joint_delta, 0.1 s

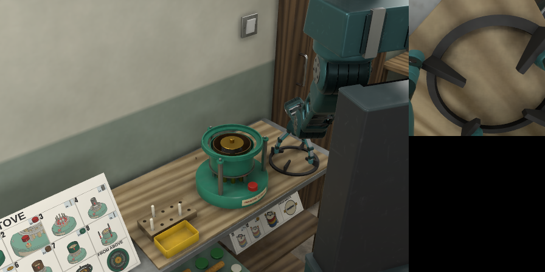R joints 17 33 46 -27 -46 -136, 575 -189 47, 1 -1 -100, -68 73 -1, 144, tips 0 -79 156, 70 40 151, -70 41 152. Torso joints 813. Base. Camera -667 501 1008, 82 -20 -54, -26 -97 -3

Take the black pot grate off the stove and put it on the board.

R501484589535432448503t500499499i502501499m498501500 B500500500
